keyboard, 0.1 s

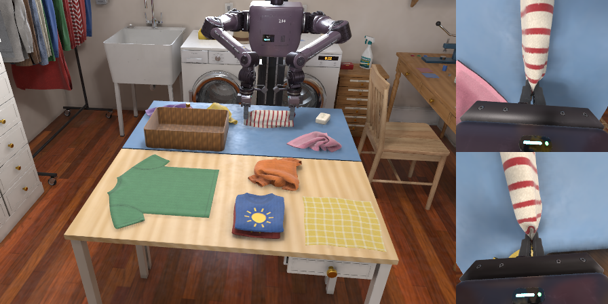R 93 818 1711, 0 100 0, -10 0 -100, 4. L 319 816 1698, 0 100 -1, 10 1 100, 4. Base. Camera 870, 0 51 86, 100 0 0

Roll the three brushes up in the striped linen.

R> a3 f2 s6 L> a4 f3 s5 x1
